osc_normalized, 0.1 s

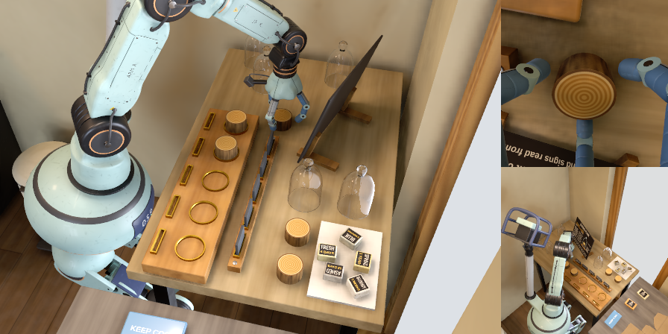R 349 257 28, 0 0 -100, 34 94 0, 70, tips 0 -43 146, 37 21 146, -37 22 146. Base. Camera 524 -864 1013, -16 67 -72, 97 23 0

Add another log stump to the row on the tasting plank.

[0.000, 0.000, 0.000, 0.000, 0.000, 0.000, 0.09, 0.000, 0.042, 0.000, -0.027, -0.022, -0.002, 0.031, -0.019, 0.000, 0.000, 0.000, 0.000]
